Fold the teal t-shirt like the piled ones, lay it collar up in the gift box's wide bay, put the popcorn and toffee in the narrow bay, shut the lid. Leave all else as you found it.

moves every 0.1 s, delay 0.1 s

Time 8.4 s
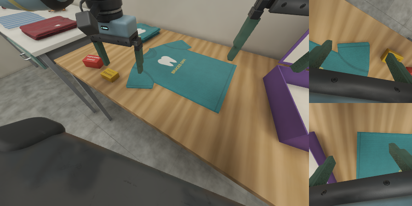C554 R557533297500600500406500533110e607500244 L476552321500600500406500535110e400512308 E519555

hold
E491498
E467494
E434488
E401483
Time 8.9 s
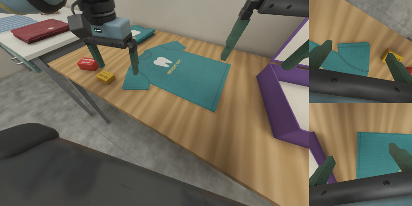C553 R549533303500600500403500522110e605501256 L466552317500600500403500524110e392512296 E513553

E377478
E366476
E370476
E388480
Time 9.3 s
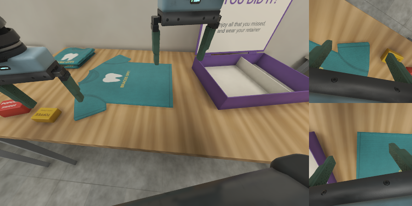C547 R504535318500600500405500469110e577503306 L426554286500600500405500470110e374514229 E481548

E419486
hold
hold
hold
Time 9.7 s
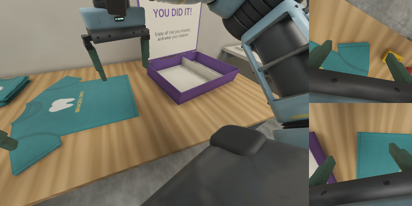C545 R480536315500600500417500444110e553504324 L413555263500600500417500445110e379515195 E465545

hold
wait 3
B500501499
B502504497
B505509493
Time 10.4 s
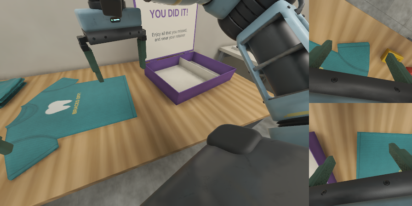C545 R480536315500600500418500443110e552504324 L413555263500600500417500444110e379515194 E465545

B507514489
B510519486
B512524482
B514528479
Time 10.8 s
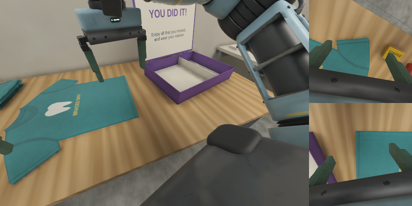C545 R480536315500600500418500443110e551504324 L413555263500600500417500444110e377515195 E465545

B516531476
B518533475
B519534474
B519535473
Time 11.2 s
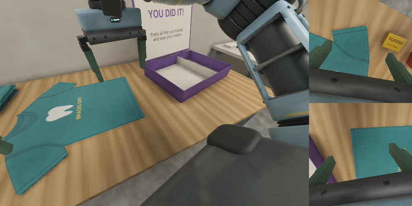C545 R480536315500600500418500443110e552504324 L413555263500600500417500444110e379515194 E465545

B518535472
B518535473
B518533475
B517531476
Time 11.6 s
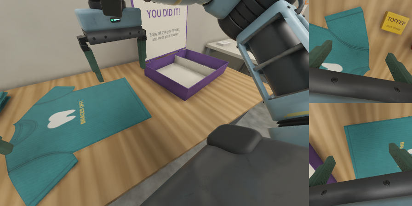C545 R480536315500600500418500443110e551504324 L413555263500600500417500444110e377515195 E465545

B515528478
B513525481
B511521484
B508516487
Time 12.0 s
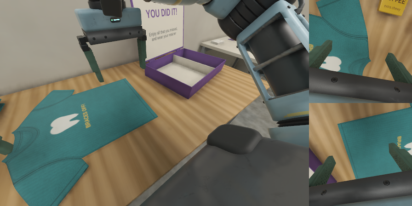C545 R480536315500600500418500443110e552504324 L413555263500600500417500444110e378515195 E465545

B505511491
B503506496
hold
hold
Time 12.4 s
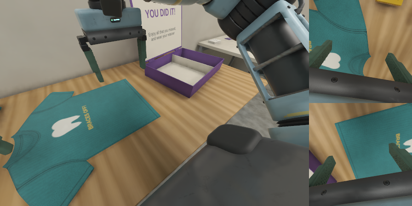C545 R480536315500600500418500443110e552504324 L413555263500600500417500444110e379515194 E465545

hold
hold
hold
E502499
E517499
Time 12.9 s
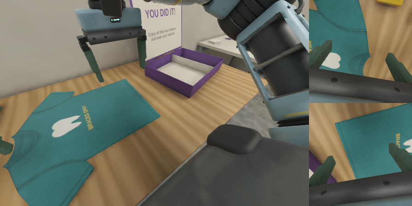C545 R480536315500600500418500443110e552504324 L413555263500600500417500444110e379515194 E465545

E546497
E581495
E610493
E627492
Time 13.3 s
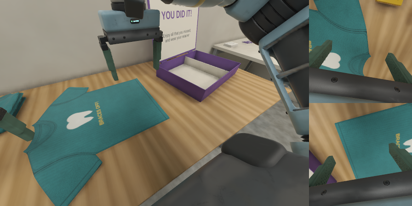C544 R499537317500600500407500462110e571504310 L422556280500600500407500464110e374515221 E477544

E629492
E614493
E585495
E549497
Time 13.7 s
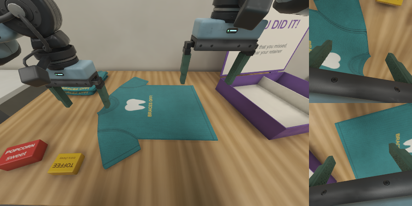C542 R544537305500600500401500515110e603505262 L459556312500600500401500516110e388516285 E508542

hold
hold
hold
hold
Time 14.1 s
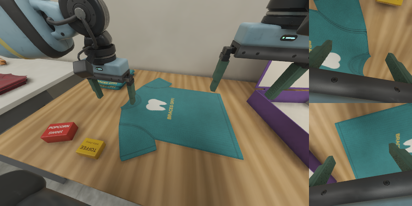C542 R552538299500600500404500526110e606505249 L469556316500600500404500528110e395516298 E515542

hold
hold
L498497507502497500500
L495493514505493500500
L491488522507489500500
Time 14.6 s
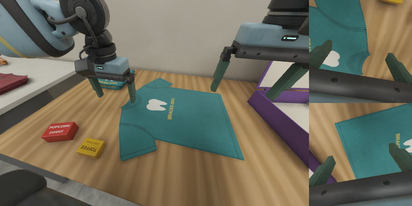C542 R552538299500600500404500527110e606505249 L469555319500600504403499523110e395516297 E515542

L489485528509487500500
L488485531510485499500
L488485531511485499500
L487484530511485500500e499492496
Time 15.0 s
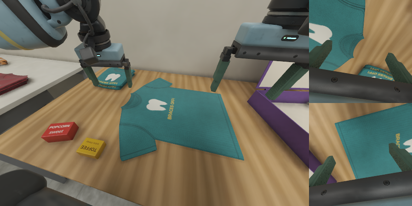C542 R552538299500600500404500527110e606505249 L464548332499598518400499501110e394514296 E515542

L488484529510486500500e501490496
L490487524508489500500e501494498
L493491518506492500500
L497496509504495500500
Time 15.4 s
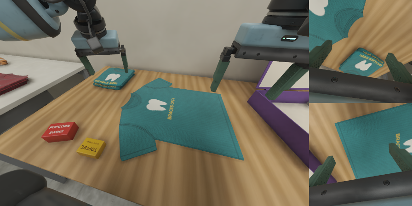C542 R552538299500600500404500527110e606505249 L460543342495596528401500485110e394512295 E515542

L499499502
L500500500
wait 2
R501501500500501500500 L500501499
R502503500500503500496 L501503499499498499496
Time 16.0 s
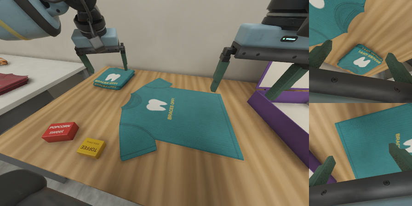C542 R552538299500600500404500527110e606505249 L459543343495595531402500482110e394511295 E515542

R503507500500506500500 L501506498499495499500
R504510501500509500493 L502509497499494499491
R506513501500513500500 L502512496498491498500
R507516501500515500494 L503514496497489498494
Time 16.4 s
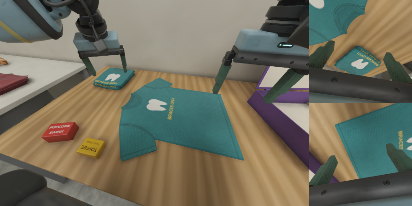C542 R554541299500600500407500537101e608507248 L460546342494596529403501475101e394512296 E515542

R508518501500517500500 L503516495497488498500
R508518501500518500494 L503517494497487497494
R508518500500518500500 L503517494497487497500
R508519501500518500495 L503517494497487498494
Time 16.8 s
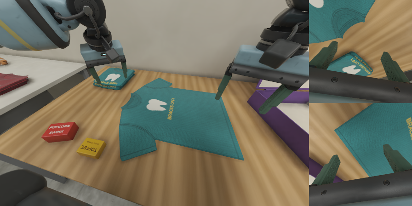C542 R557549299500600500420500560089e611510247 L461553340493597523410504457089e395515297 E515542

R509519501500518500500e507503494 L504517494497487498500
R509519501500518500494 L504518494497487497495e500503501
R508518500500518500500 L503517494498487497500
R508519500500518500494 L503516494498487497494
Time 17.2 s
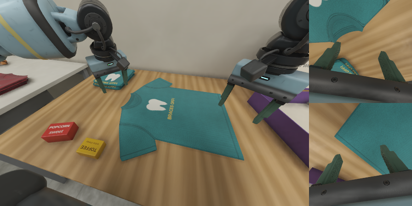C542 R561557299500600500440500580078e614511245 L463560337493598517420505440078e395516298 E515542

R509519501500518500500 L504517494497488497500
R509519502500518500494 L504517494497487498494
R508518501501518500500 L504517494497487498500
R508519501501519500494 L504517494497487497494
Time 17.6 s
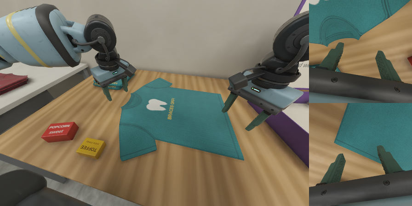C542 R565566300500600500464500593066e617515243 L464568334493599512434504425066e396519299 E515542

R508519501500518501500 L503517494497487497500
R509519501500518500495 L503517495497487497494
R509519501500518500500e504504497 L504517495497487497500
R509518500500518500494e503502497 L504517494497488498495
